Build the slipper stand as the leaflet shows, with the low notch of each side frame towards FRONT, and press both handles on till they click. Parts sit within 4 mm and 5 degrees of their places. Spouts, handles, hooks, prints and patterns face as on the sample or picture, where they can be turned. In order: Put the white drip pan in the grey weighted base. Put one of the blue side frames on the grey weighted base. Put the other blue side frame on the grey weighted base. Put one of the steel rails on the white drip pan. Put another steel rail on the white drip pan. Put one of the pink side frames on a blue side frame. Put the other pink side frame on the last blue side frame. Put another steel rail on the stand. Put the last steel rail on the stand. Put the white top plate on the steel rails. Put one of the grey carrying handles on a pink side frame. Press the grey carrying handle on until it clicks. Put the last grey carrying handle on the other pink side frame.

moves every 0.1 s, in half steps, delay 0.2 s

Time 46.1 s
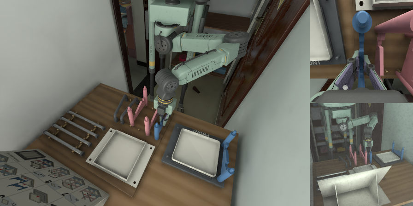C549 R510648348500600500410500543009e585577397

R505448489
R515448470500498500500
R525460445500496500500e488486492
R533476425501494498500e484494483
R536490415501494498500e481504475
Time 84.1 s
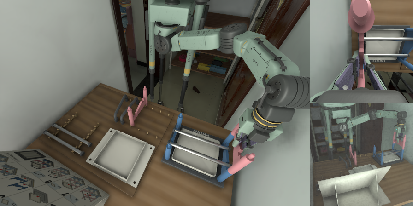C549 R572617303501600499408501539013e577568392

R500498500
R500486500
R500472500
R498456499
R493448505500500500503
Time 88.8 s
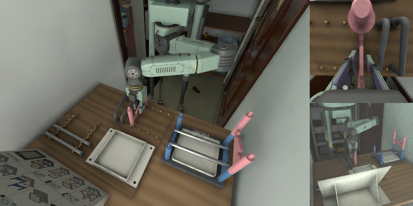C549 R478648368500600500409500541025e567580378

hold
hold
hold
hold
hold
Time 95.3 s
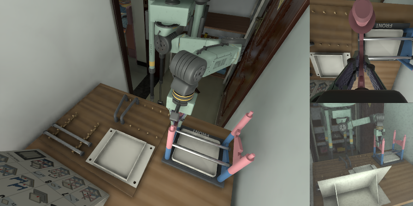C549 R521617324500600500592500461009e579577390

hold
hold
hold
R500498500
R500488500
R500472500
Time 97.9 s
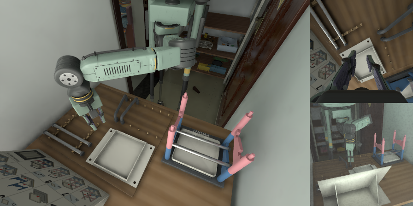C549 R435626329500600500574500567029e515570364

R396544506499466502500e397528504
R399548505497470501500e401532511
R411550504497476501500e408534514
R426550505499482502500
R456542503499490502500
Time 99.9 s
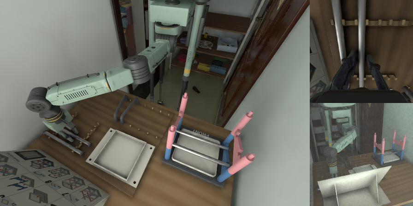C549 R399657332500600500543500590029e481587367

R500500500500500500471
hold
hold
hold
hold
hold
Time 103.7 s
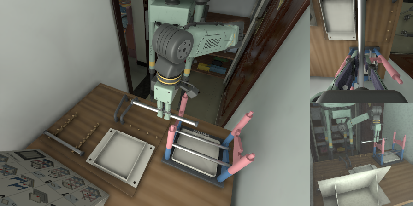C549 R512602325499600500540501592014e572563389

R612510491e538504544
R609518492e536514536
R595532494e534524530
R574544495e527526522
R545542496
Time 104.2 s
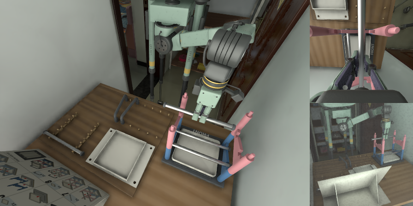C549 R542604322499600500539500592014e583565400

R516532499
R502520501498498499500
R500508500
R500502500500500500500
hold
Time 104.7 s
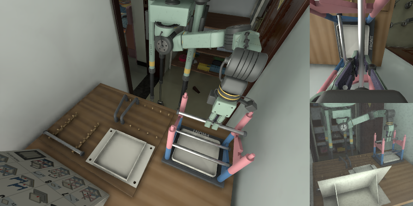C549 R553613322500600500538500592014e587571403

hold
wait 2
R500502500
R500504500
R500508500
R500510500
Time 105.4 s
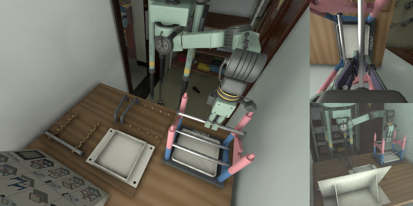C549 R553614322500600500538500592014e587571403

R500512500
R500510500
R500510500
R500510500
R500512500
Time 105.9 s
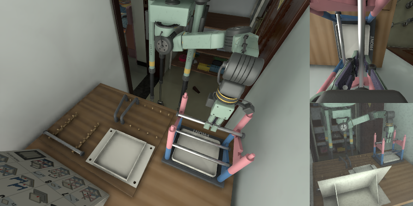C549 R553616322500600500538500592014e588573403

R500512500
R500508500
hold
hold
R500502500500500500513
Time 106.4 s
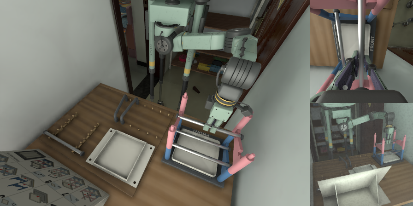C549 R553619322500600500538500592014e588574403

hold
hold
hold
hold
hold
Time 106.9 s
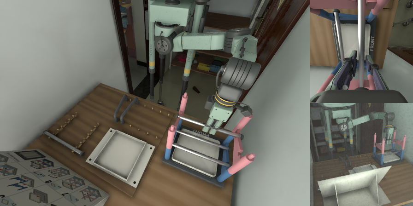C549 R553619322500600500538500592027e589574403

R500492500
R500480500e496484500
R496456500e489472499
R488430501e482462496
R470416501e475458487
R442416500e464456478
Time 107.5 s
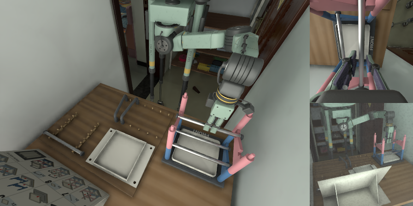C549 R552615322500600500538500592027e588571403

R415434500e457460470
R400458499e455470464
R391478499500502500500e455480460
R386494499e452486458
R384504500e450492457
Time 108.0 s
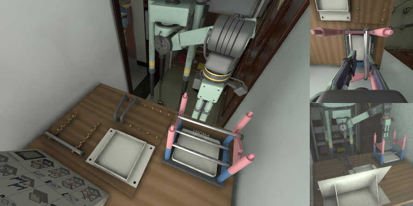C549 R532595322500600500539500592027e576560395

R384512500e446494455
R386516499e445496457
R389520498499502502503e444502456
R388524500e439504456
R388528500500502500500e434506458
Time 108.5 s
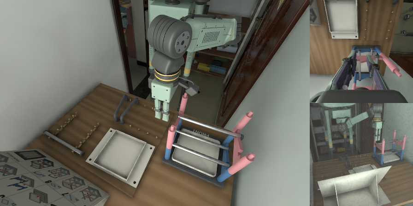C549 R501598321500600500539500592027e561559383

R391530499e430508461
R391530499e428512462
R391532499499502502500e426514465
R391534499e422514468
R393534500e419518470
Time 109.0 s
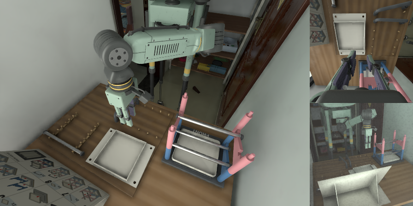C549 R474605321501600500541500591030e545560374

R390536501e412520474
R391538499499502502500e410522479
R393538500e407524485
R393540500e403528489
R394542498e400530495
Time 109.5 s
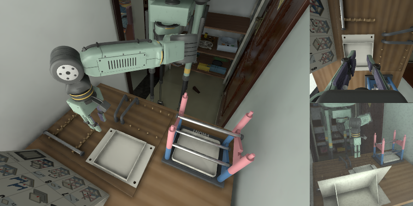C549 R441615321500600500542500591030e516567365

R394546498499502502500e396532502
R395548499e394536510
R398552498e393540518
R400558499
R411564498
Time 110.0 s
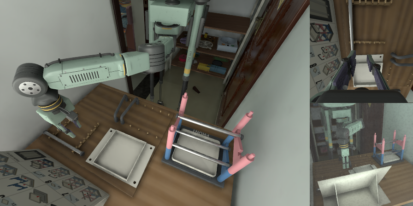C549 R413627321500600501543499590030e487576367

R428568497
R450564497
R475550496
R494526495
R499510497
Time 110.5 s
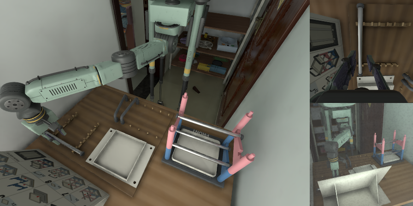C549 R394643321500600501543499590030e467587374

hold
hold
hold
hold
R502508501
R502520501
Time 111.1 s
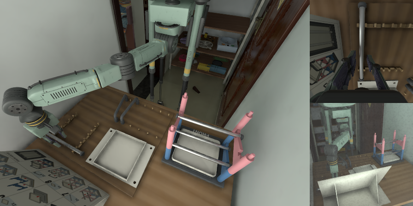C549 R393646321500600500543500590030e466589375

R502536501
R500544500
R500538500500502500500
R500526500
R500512500498500499500
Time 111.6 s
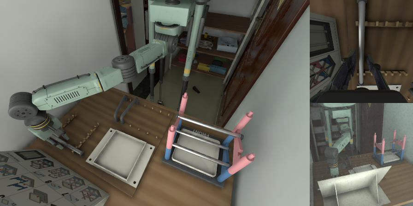C549 R394653321500600500543500590030e467592373

hold
hold
R500500500500500500470
hold
hold
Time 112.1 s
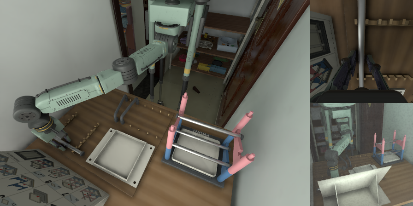C549 R394656321500600499543501590030e467594373

hold
hold
hold
hold
hold
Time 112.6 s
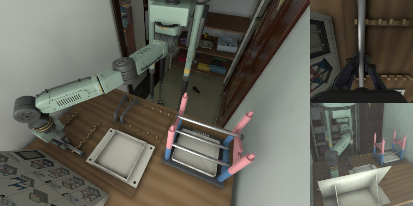C549 R394656321500600499543500590015e467594373

hold
hold
R500486500e495486502
R500470500
R503440499
R512418499
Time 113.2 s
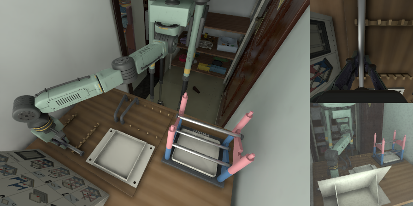C549 R393655321500600499543500590014e467593373

R526400497
R540398496
R557402493e558440482
R567410491e564440483
R579418490
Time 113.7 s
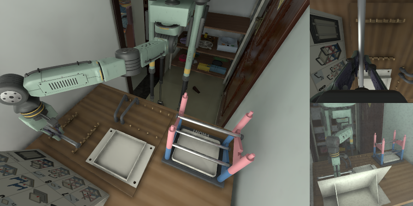C549 R400631320500600499543501590014e473582372

R586426489
R593434488503498499500
R596438487e581462494
R598442487e583462499
R600448487e581468503
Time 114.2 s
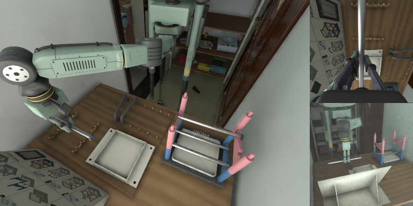C549 R425609317500600499543501590014e499566367

R603454487e580474504
R606454486500498500500e581474509
R605458487e575478511
R607462487501498498500e572480516
R608464485e571482520
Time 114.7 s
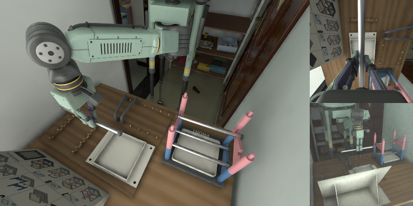C549 R450597314499600499542501591014e517560368

R607466487e566486520
R609468487e564488521
R607470487500498500500e560488523
R610472486e556492521
R610476486501498498500e550496521
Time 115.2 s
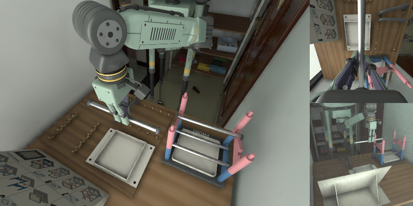C549 R480588310500600499541501591014e536555373

R610482486e546496521
R613486485501498498500e545498522
R613492485500498500500e543502521
R614500486e542506519
R612512487e543512517
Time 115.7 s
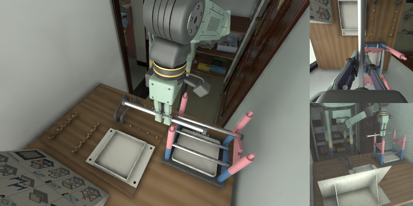C549 R510582307500600500539500592014e550554379

R609526487e544516515
R597548488500498500500e547524514
R583568490e547534513
R555580492e544538511
R531582496e538538510
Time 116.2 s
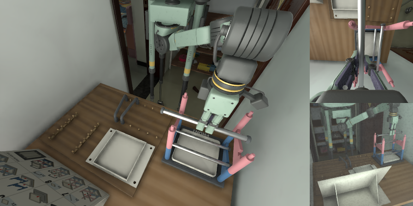C549 R538590304499600500538500592014e562558384

R514564498e524528505
R504540500
R500520500
R498508499
hold
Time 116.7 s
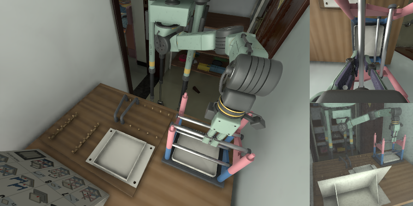C549 R545607303500600500539500592014e571567387

R500500500
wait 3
R500502500
R500504500
R502508501
R502510501
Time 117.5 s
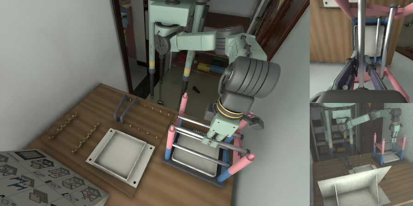C549 R545608303500600500539500592014e571567387

R500512500
R498510499
R500510500
R500510500
R500512500
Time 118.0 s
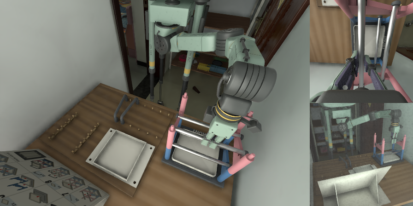C549 R545610303500600500539500592014e572569387

R500512500
R500508500
R500504500
hold
hold
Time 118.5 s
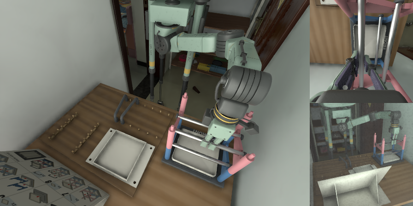C549 R545613303500600500539500592014e573570387

R500502500500500500513
hold
hold
hold
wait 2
R500494500
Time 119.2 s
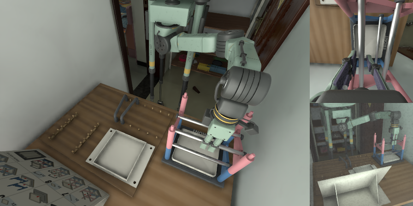C549 R545613303500600500539500592027e573570387

R500482500
R497460501e487476498
R495434502500498500500e479464498
R483418503500496500493e470458494
R462412505500490500500e462458492
